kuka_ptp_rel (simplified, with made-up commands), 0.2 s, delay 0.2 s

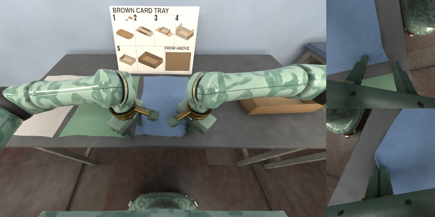R joints 106 33 -93 128 118 -105 -5, 417 -98 13, 0 1 -100, 73 69 1, 2. L joints 92 34 -78 130 125 -126 20, 411 105 22, 0 0 -100, -88 48 0, 49. Torso joints 140. Base. Head 0 54. Camera 237 0 399, 58 0 -81, 0 -100 0

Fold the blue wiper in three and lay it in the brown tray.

R: GRIP(0.0)
L: PTP_REL {A1 0.44, A2 0.29, A3 -0.20, A4 -0.55, A5 0.28, A6 0.62, A7 5.25}
L: GRIP(53.2)
